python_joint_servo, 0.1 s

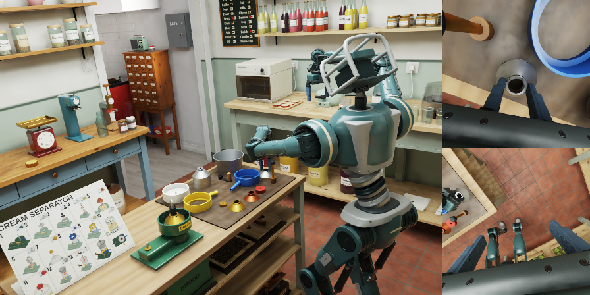R joints 137 33 -118 81 -53 98 -140, 476 -203 397, 0 0 -100, 0 -100 0, 110. L joints 72 13 -77 59 -109 88 -13, 570 82 48, 0 -1 -100, 85 53 0, 37. Torso joints 387. Base. Camera -955 1119 870, 83 -43 -35, -49 -87 -10
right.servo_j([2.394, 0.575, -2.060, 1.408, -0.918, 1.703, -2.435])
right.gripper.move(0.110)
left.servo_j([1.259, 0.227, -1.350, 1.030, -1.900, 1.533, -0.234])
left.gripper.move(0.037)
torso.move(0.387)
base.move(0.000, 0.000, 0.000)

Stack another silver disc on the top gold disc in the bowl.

right.servo_j([2.394, 0.575, -2.060, 1.409, -0.918, 1.702, -2.435])
left.servo_j([1.270, 0.232, -1.346, 1.042, -1.894, 1.547, -0.228])
left.gripper.move(0.028)
